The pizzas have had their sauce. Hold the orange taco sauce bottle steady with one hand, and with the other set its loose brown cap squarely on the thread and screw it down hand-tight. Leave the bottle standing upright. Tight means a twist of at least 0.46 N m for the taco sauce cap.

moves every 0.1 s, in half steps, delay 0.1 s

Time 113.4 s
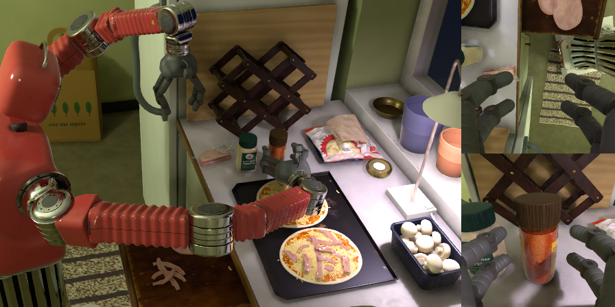C537 R549747584476514596597500524071t518457647i518544646m482543646r482457647e500721476 L478710580503600491406500467057t518537646i518464647m482464647r482536646e413684626

R508438454e489470480
R507450464e491472487
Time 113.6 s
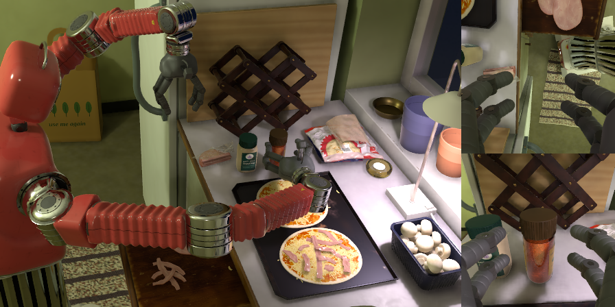C537 R550740579476514596597500524071t518457647i518544646m482543646r482456647e498718473 L478710580503600491406500467057t518537646i518464647m482464647r482536646e413684626

R503466478e492474493
R502480486
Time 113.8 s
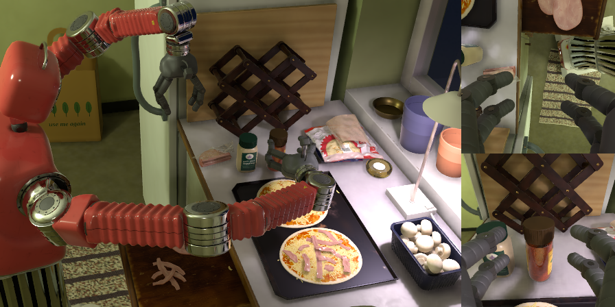C537 R551736576476514596597500524071t518457647i518544646m482543646r482456647e498715472 L478710580503600491406500467057t518537646i518464647m482464647r482536646e413684626

hold
hold
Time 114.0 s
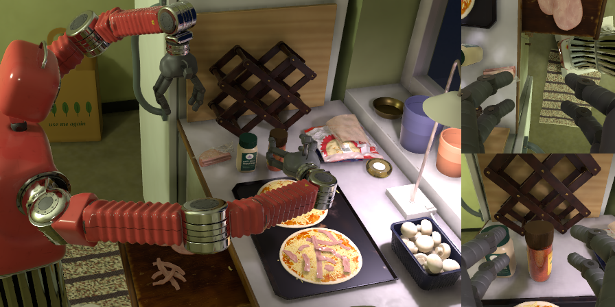C537 R551734574476514596597500524071t518457647i518544646m482543646r482456647e497714472 L477710580503600491406500467057t518537646i518464647m482464647r482536646e413684626

hold
hold
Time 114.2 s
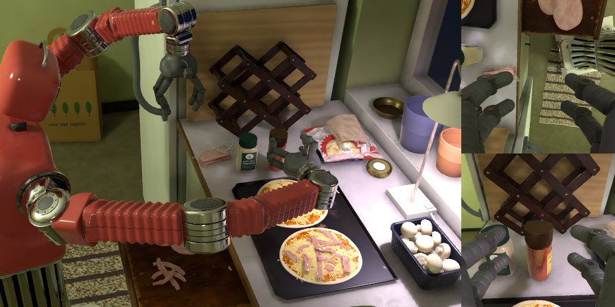C537 R551734574476514596597500524071t518457647i518544646m482543646r482456647e497714472 L478710580503600491406500467057t518537646i518464647m482464647r482536646e413684626

hold
hold
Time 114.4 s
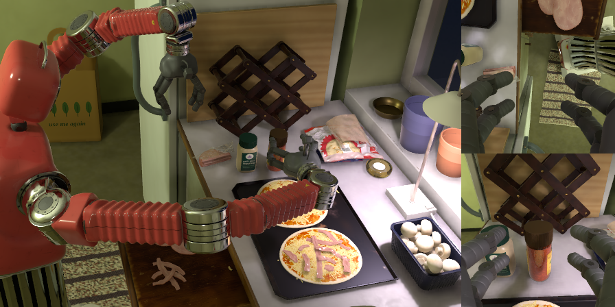C537 R551734574476514596597500524071t518457647i518544646m482543646r482456647e497714472 L478710580503600491406500467057t518537646i518464647m482464647r482536646e413684626

R498496499
hold
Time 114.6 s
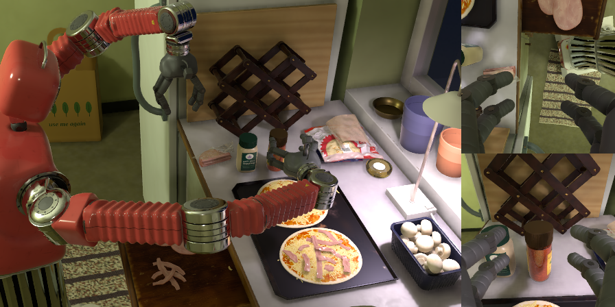C537 R551734574476514596597500524071t518457647i518544646m482543646r482456647e497714472 L478710580503600491406500467057t518537646i518464647m482464647r482536646e413684626

hold
R498496499
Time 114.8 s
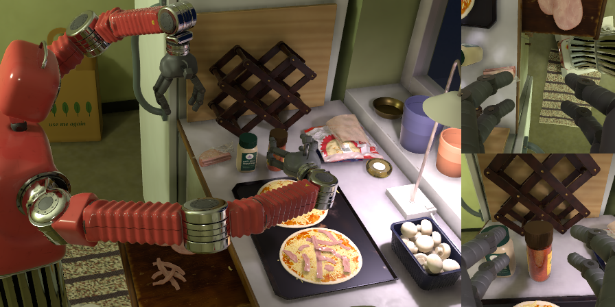C537 R551734574476514596597500524071t518457647i518544646m482543646r482456647e497714472 L478710580503600491406500467057t518537646i518464647m482464647r482536646e413684626

hold
hold
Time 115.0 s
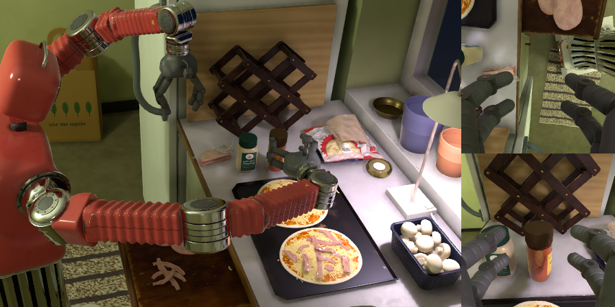C537 R551734574476514596597500524071t518457647i518544646m482543646r482456647e497714472 L478710580503600491406500467057t518537646i518464647m482464647r482536646e413684626

hold
hold
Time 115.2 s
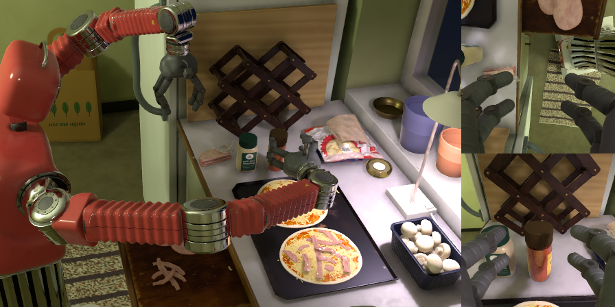C537 R551734574476514596597500524071t518457647i518544646m482543646r482456647e497714472 L478710580503600491406500467057t518537646i518464647m482464647r482536646e413684626

done
